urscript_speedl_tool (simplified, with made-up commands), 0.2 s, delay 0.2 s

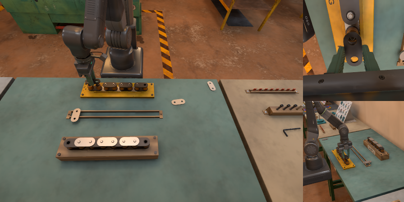R -267 543 523, 0 100 0, 3 0 -100, 33. Base. Camera 626, 4 80 60, 100 -5 0

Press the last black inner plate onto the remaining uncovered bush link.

speedl(in_tool([-0.001, -0.004, 0.032, 0.00, 0.00, -0.07]), a=5)
rq_move(202)
set_base([0.000, 0.000, 0.00])
